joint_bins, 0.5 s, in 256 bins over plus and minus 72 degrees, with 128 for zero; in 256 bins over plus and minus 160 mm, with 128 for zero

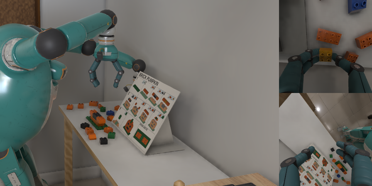R joints 85 96 -49 126 113 -98 -103, 338 -307 325, 1 1 -100, -92 39 -1, 56, tips 0 -37 146, 12 36 147, -12 36 147. L joints 79 48 -75 66 -95 76 138, 577 247 44, 0 1 -100, -23 97 1, 27, tips 0 23 145, 12 -22 146, -12 -22 147. Torso joints 469. Base. Camera 162 -1742 681, 20 94 -26, 98 -20 4

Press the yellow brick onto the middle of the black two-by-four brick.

128 128 128 128 128 128 128 114 128 128 128 128 128 128 128 128 128 128 154 126 180 129 129 100 25 128 128 128 128 128 128 128 128 128 129 128 128 128
